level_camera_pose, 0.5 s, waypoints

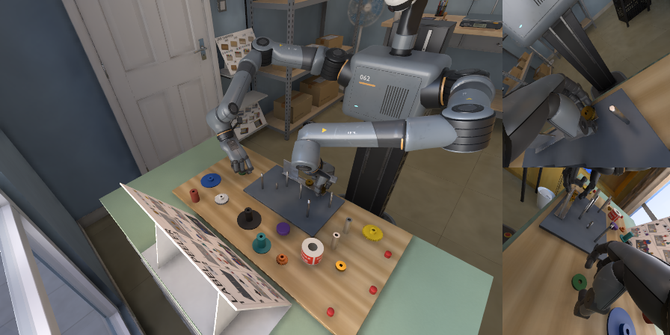R -81 633 751, -1 100 0, 55 1 -83, 25, tips 17 17 107, 27 75 109, 6 44 75, -13 40 66. L 203 619 616, 0 100 -1, -65 -1 -76, 31, tips 17 -23 123, 26 -71 125, 6 -71 125, -13 -40 65. Base. Camera 662, -4 64 77, 100 6 0
R480658438499600500555501417025t500500500i500500500m500500500r500500500 L551655404500600499435499424031t500500500i500500500m500500500r500500500 B500500500

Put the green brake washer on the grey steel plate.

L551654404500600500478500402006t501485497i499511498m500510497r500500501
